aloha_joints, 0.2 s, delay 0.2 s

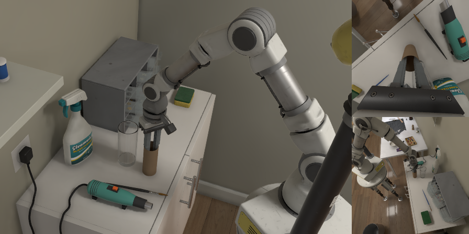R joints -30 38 -1 106 2 36 28, 437 232 97, 0 0 -100, 0 100 0, 19. Torso joints 318. Camera -354 727 1002, 63 -46 -63, -52 -85 10
[-0.526, 0.667, -0.025, 1.848, 0.027, 0.626, 0.483, 0.24, 0.318]

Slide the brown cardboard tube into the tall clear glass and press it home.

[-0.529, 0.532, -0.029, 1.823, 0.022, 0.785, 0.488, 0.29, 0.318]
